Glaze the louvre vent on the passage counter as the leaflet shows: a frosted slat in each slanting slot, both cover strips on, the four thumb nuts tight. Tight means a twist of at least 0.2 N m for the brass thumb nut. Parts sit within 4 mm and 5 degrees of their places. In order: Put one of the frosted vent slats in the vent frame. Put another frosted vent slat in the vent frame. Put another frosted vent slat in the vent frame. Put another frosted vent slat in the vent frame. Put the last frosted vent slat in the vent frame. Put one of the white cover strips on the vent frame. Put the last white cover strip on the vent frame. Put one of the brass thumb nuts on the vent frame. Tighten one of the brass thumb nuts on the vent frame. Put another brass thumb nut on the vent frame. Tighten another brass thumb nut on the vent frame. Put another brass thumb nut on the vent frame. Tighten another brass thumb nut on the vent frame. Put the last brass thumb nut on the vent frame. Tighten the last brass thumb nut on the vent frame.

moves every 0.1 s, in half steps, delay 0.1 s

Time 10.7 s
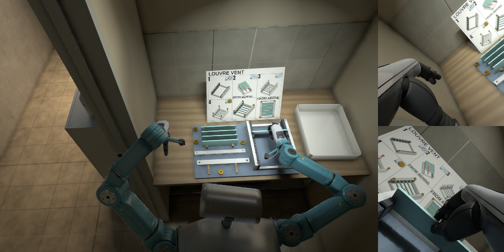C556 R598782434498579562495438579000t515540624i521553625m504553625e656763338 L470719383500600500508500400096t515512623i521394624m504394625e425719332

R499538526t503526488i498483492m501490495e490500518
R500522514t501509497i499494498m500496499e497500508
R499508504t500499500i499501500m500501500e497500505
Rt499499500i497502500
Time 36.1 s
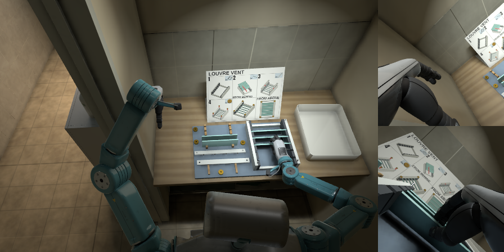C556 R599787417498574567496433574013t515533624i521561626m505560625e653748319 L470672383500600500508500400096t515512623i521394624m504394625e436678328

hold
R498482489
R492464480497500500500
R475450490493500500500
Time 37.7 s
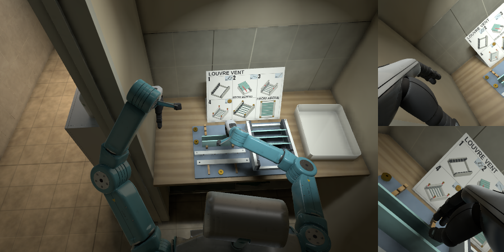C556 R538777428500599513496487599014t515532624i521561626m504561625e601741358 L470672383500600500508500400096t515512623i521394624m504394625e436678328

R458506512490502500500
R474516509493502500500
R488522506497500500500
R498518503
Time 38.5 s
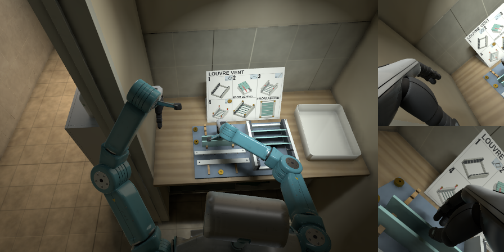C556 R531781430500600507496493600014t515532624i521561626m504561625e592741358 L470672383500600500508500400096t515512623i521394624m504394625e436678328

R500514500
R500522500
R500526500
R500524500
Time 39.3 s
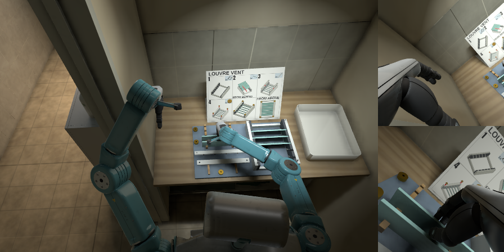C556 R531787430500600507496493600014t515532624i521561626m504561625e591744358 L470672383500600500508500400096t515512623i521394624m504394625e436678328

Rt500502501i500496500m500497500
Rt500504501i500494500m500495500
Rm500495500
Rt500506500i500494500m500495500
Rt500506500i500494500m500495500
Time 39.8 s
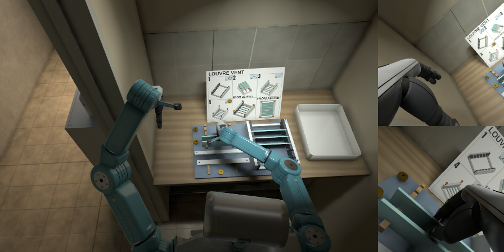C556 R532787430500600507496493600006t516536625i521556626m504557625e591744357 L470672383500600500508500400096t515512623i521394624m504394625e436678328

Rt499506500m500495500
Rt500508497i500494497m500498498
Rt502522491i499485493m500494496
Rt504534482i498478488m501490494
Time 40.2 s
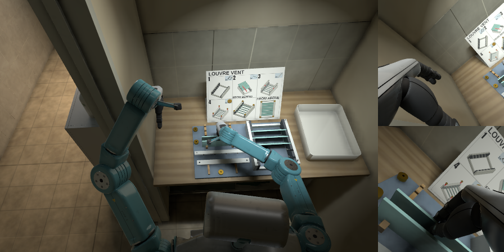C556 R531787430500600507496493600002t515537626i521554627m504554626e591744358 L470671383500600500508500400096t515512623i521394624m504394625e436678328

Rt505536480i498476487m501489494
Ri498474487m501487494
hold
hold
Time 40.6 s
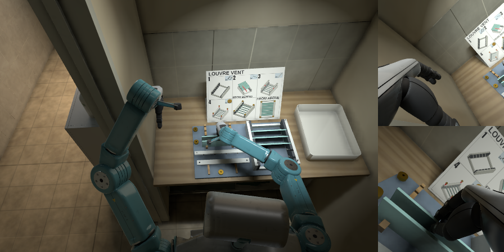C556 R532787430500600507496493600000t516540624i521553626m505554625e591744357 L470672383500600500508500400096t515512623i521394624m504394625e436678328

R500474500i498474486
R501446498e506470509
R506424495503500500500e515460510
R518418488504500498500
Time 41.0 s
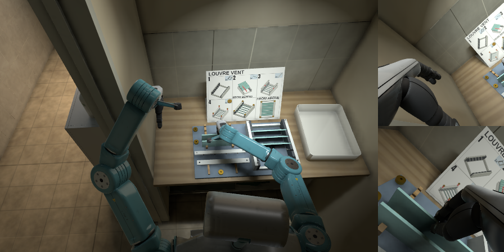C556 R532782430500600508496492600000t516540624i521553626m505554625e592741358 L470672383500600500508500400096t515512623i521394624m504394625e436678328

R543430474510500500500
R565452460516500499500
R587478449522502496500
R599494442525502496500
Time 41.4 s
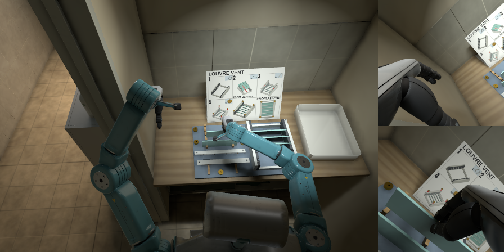C556 R542767424501598518496482598000t516539624i521552626m505553625e610738356 L470672383500600500508500400096t515512623i521394624m504394625e436678328

R605504437527502497500e622516448
R605504437528502495500e617510438
R605504437528502495500e612508427
R605504437527502497500e607504416
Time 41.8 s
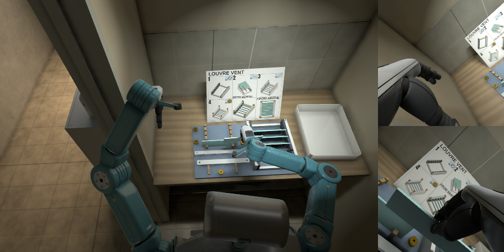C556 R561766413504594535497465594000t516539624i521552626m505553625e629740347 L470672383500600500508500400096t515512623i521394624m504394625e436678328

R605506437527502497500e601496405
R604504438527502497500e592486396
R592504445525502496500e576480402
R575504455519502497500
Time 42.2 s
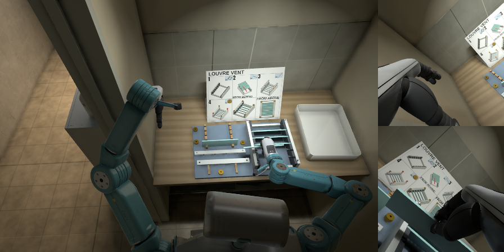C556 R583766400507584554497447584000t516539624i521552626m505553625e650740327 L470671383500600500508500400096t515512623i521394624m504394625e436678328

R556504468514500498500
R542508478511500498500
R528514495
R516520509503502500500
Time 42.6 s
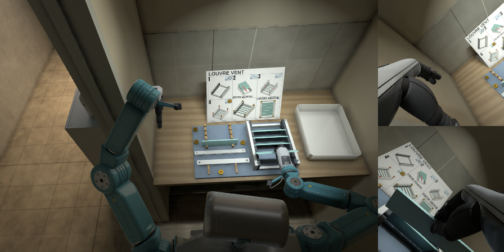C556 R597768392508576564496436577000t516539624i521552626m505554625e660735311 L470671383500600500508500400096t515512623i521394624m504394625e436678328

R508514510
hold
hold
hold
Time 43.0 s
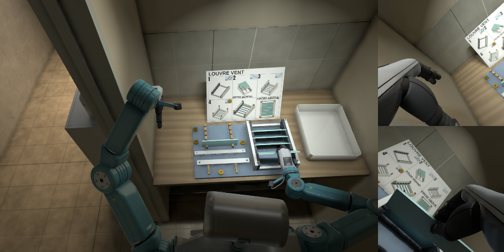C556 R598770394509576564496436576000t516539624i521552626m505554625e660735311 L470672383500600500508500400096t515512623i521394624m504394625e436678328

R500506507
R498514513500502500500
R497518515
R498518513
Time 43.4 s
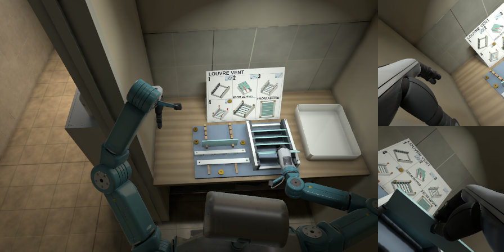C556 R598772396510576564497436577000t516539624i521552626m505554625e659737313 L470672383500600500508500400096t515512623i521394624m504394625e436678328

R496514509502498501500t506536481m500487493
R495512507500496503500
R498512506500496507500
R504512508499494509500
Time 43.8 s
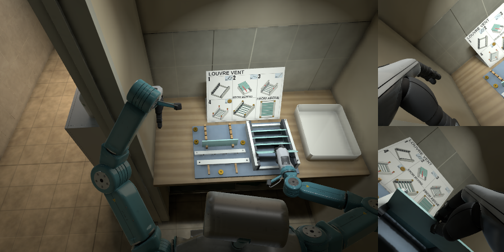C556 R598774397508576565497435576000t515539624i521552626m503553625e658738313 L470672383500600500508500400096t515512623i521394624m504394625e436678328

R508514510500494510500
R508516513500494510500
R506512509
hold
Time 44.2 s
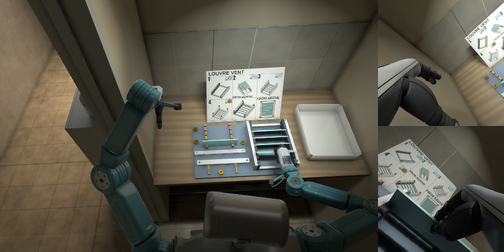C556 R598778400500576565498435576000t515539624i521552626m502553625e659738312 L470672383500600500508500400096t515512623i521394624m504394625e436678328

hold
R501520513
R501540527502498501500
R498546530
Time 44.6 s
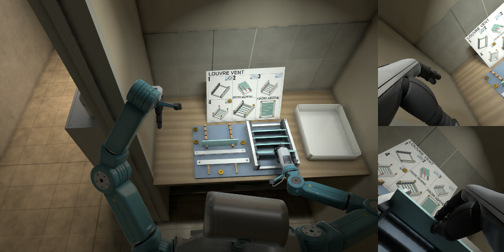C556 R599780401499576565498435576000t515539624i521552626m502553625e659739312 L470671383500600500508500400096t515512623i521394624m504394625e436678328

R499538526t504528487i498481491m502491495
R499522516t501510497i499493498m501497499
Rt500499500i500501500m500501500
Rt500499500i500501500
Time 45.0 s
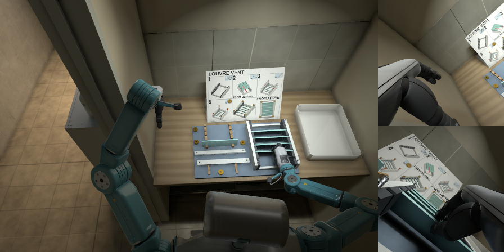C556 R599788407498576565497435576000t515539624i521553626m502553625e656744315 L470672383500600500508500400096t515512623i521394624m504394625e436678328

Rt500499499i500502499m499502499
Rt500499499i500502499m500502499
Rt500495500i500507500m500506500
Rt500494500i500507500m501506500
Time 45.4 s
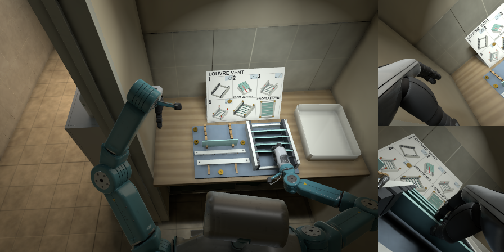C556 R599788407498576565498435576005t515536624i521555625m502556625e656744315 L470672383500600500508500400096t515512623i521394624m504394625e436678328

Rt500496500
Rt500499500i500502500m502502500
Rt500501500
hold
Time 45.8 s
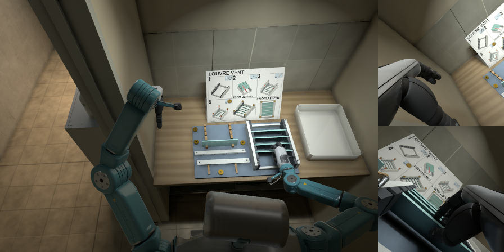C556 R599787407498576565498435576015t515531624i521562625m503561625e656744315 L470672383500600500508500400096t515512623i521394624m504394625e436678328

hold
R501482488
R500460478
R501436481e515462489
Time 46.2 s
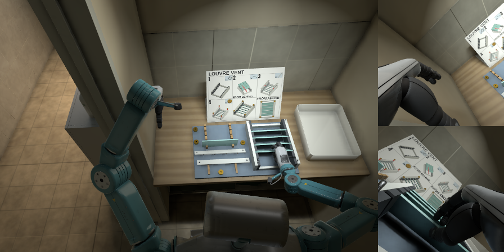C556 R599784404498576565498435576015t515532624i521562626m504561625e657741313 L470672383500600500508500400096t515512623i521394624m504394625e436678328

R500426493
R500434497
R500450500
R500472500
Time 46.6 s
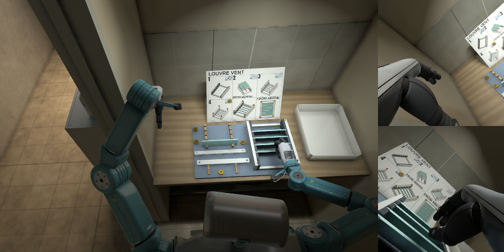C556 R599771403498576565498435576015t515532624i521562626m504561625e659736312 L470672383500600500508500400096t515512623i521394624m504394625e436678328

R500490500
hold
hold
R500498500 L500498500
R500488500e499502494 L500488497e501488496
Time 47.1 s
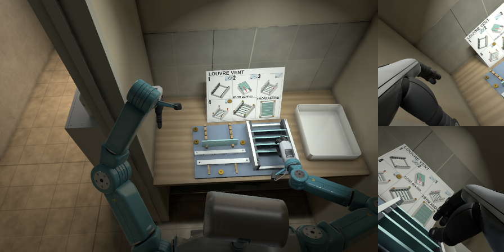C556 R599769403498576565498435576015t515532624i521562626m504561625e660735312 L470671383500600500508500400096t515512623i521394624m504394625e436678328

R500472500503500500500e498498486 L501472496e503474492
R500456497e495492482 L502454494e509460491
R500446497e494490481 L501446496502500501500e515454493
R500448500e493490483 L500448500e516454494
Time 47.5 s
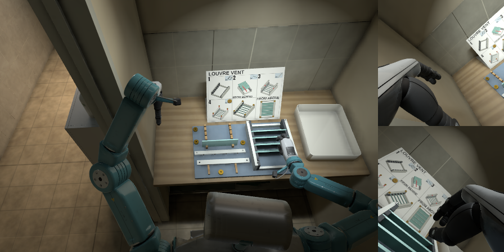C556 R599760403499575566497434575015t515532624i521562626m504561625e659733309 L470662382500600501507501400096t515512623i521394624m504394625e438670326

R499454502e491492484 L500456503500500500500e513458495
R499458502e489498485 L500460503e511462495
R502468501e484508481 L499468504e507468497
R502484501498500499500e480522479 L499484504e500480500
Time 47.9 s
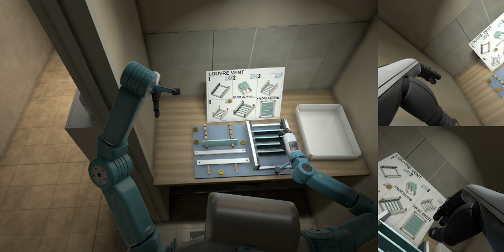C556 R599751403498575566497434575015t515532624i521562626m504561625e656733305 L470654382500600500507500400096t515512623i521394624m504394625e441662325

Re482526487 L499496504
R499502502
hold
R500498500
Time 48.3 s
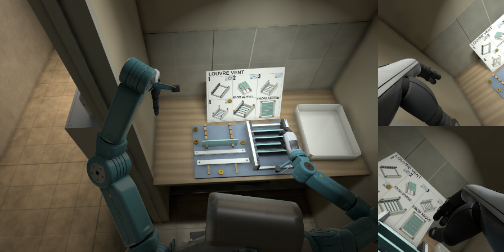C556 R599751403499576565497435576015t515532624i521562626m504561625e654736303 L470653383500600500507501400096t515512623i521394624m504394625e440661326

hold
R485498504497500500500
R462498512490500500500 L500500500498500499500
R433498522481500499500
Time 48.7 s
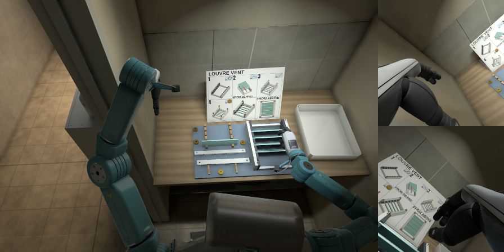C556 R595750404499578563497437578015t515532624i521562626m504561625e651738307 L470653383500600500508500400096t515512623i521394624m504394625e440661326

R407498528474500499500 L500500500500500500500
R391496531471500499500
R385496532468498500500e393508604
R384496534468498500500e388492597
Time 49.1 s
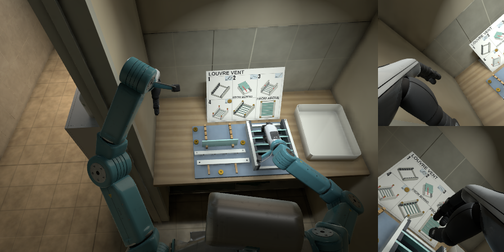C556 R574751410499589545497455589015t515532624i521562626m504561625e632744327 L470653383500600500508500400096t515512623i521394624m504394625e440661325

R384496534470500498500e382482588
R384506534470500498500
R388520534470500498500
R402546529474500499500
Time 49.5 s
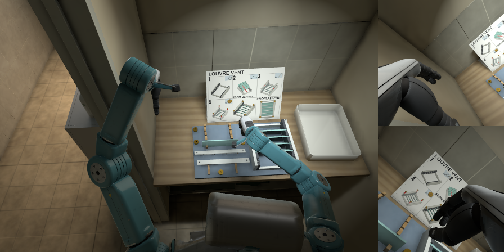C556 R549753417500597523497477597015t515532624i521562626m504561625e607739344 L470653383500600500508500400096t515512623i521394624m504394625e440661326

R421574523480500501500 L500500500
R440588519484500501500
R455588515487500501500
R468572512492500501500
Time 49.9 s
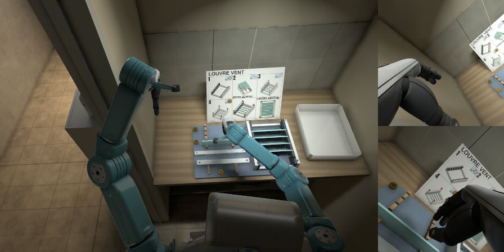C556 R535769421500600510496490599015t515532624i521562626m504561625e591740346 L470653383500600500508500400096t515512623i521394624m504394625e440661326

R480556508
R489544505499500502500
R497538505
R498526503500500500500
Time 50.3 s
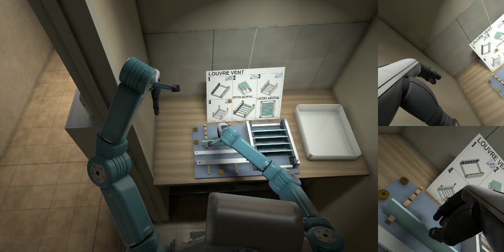C556 R532778422499600507496493600015t515532624i521562626m504561625e587741345 L470653383500600500508500400096t515512623i521394624m504394625e440661326

R500512500
hold
hold
hold
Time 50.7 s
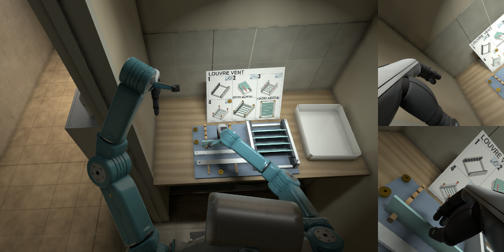C556 R532781422499600507496493600015t515532624i521562626m504561625e586742344 L470653383500600500508500400096t515512623i521394624m504394625e440661326

hold
R500506500
R500514503
R499524502
R500528500e501502498
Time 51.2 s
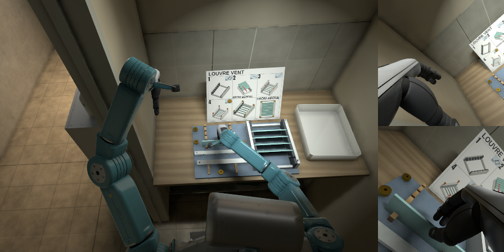C556 R532783422499600507496493600015t515532624i521562626m504561625e586743343 L470653383500600500508500400096t515512623i521394624m504394625e440661326

R500522500
R502514501
R500508500
hold
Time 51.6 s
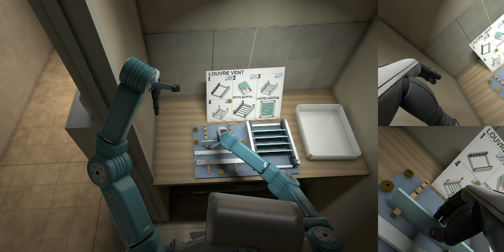C556 R532787422499600507496493600015t515532624i521562626m504561625e586743343 L470653383500600500508500400096t515512623i521394624m504394625e440661326

hold
Rt500503500i500496500m500498500
Rt500505500i500494500m500496500
Rt500505500i500494500m500496500
Rt500505500i500494499m500496500
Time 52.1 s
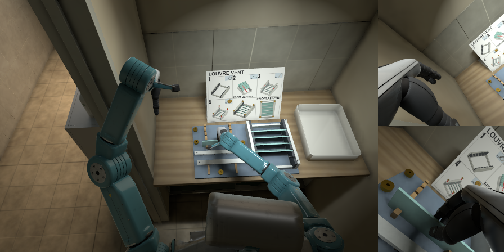C556 R532787422499600507496493600008t515535624i521558626m504559625e586743343 L470653383500600500508500400096t515512623i521394624m504394625e440661326

Rt500505500i500494499m500496500
Rt500501500i500497500m500496500
Rt500499500i500499500m500495501
Rt500504499i500498499m500500499
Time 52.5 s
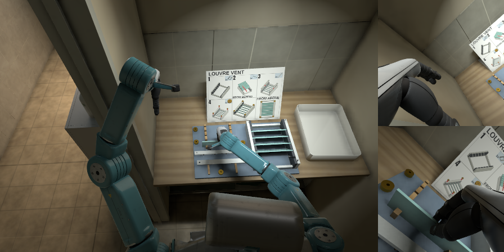C556 R532787422499600507496493600003t515537625i522554626m504555625e586743343 L470653383500600500508500400096t515512623i521394624m504394625e440661326

Rt502518494i499490496m500497498
Rt504531486i498482491m501493495
Rt505538480i497476487m501488494
Rt505536481i497475487
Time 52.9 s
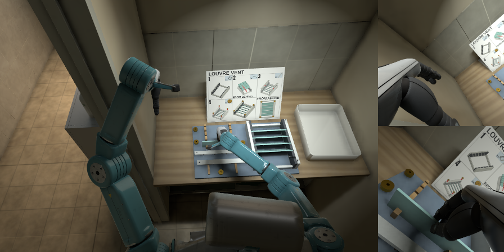C556 R532787422499600507496493600000t515540624i522554625m504555625e586743343 L470653383500600500508500400096t515512623i521394624m504394625e440661326

hold
hold
R500472500m500488493
R500442500
R501418498
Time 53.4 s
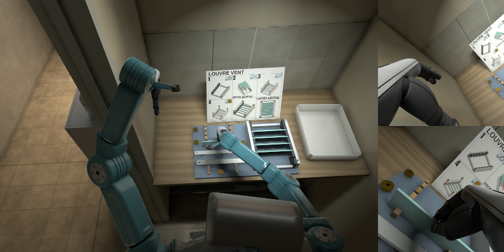C556 R532785422499600507496493600000t515540624i521554626m505554625e586743343 L470653383500600500508500400096t515512623i521394624m504394625e440661326

R507408493501500498500
R527412482507500497500
R552430468513500499500
R579460450521502498500
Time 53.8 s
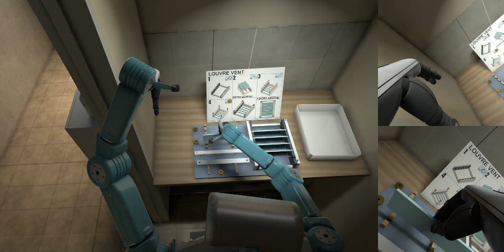C556 R534767421500600510496490599000t515540624i521553625m505554625e590739346 L470653383500600500508500400096t515512623i521394624m504394625e440661326

R597486438525502496500e617536458
R606500432527502497500e627534444
R610504430527502497500e627526430
R611506429528502495500e623516418
